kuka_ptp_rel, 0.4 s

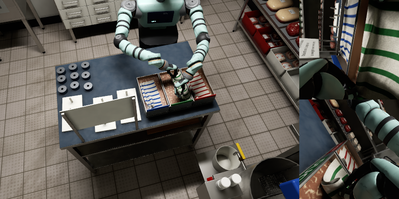R joints 98 35 -59 66 131 -74 -37, 627 32 950, 21 17 -96, -16 98 14, 0, tips 14 34 103, 18 44 105, 3 38 106. L joints 94 26 -37 45 88 -68 -46, 778 54 953, 58 10 -81, -17 99 0, 0, tips 13 -35 103, 16 -46 105, 3 -42 104. Torso joints 148. Base. Camera 1436 -189 2075, -50 4 -87, 8 100 0

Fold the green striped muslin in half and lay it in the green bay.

R: PTP_REL {A1 -2.74, A2 1.46, A3 2.19, A4 0.76, A5 1.13, A6 0.84, A7 -2.74}
L: PTP_REL {A1 1.10, A2 -2.69, A3 -0.41, A4 -3.45, A5 -1.48, A6 2.37, A7 -1.50}
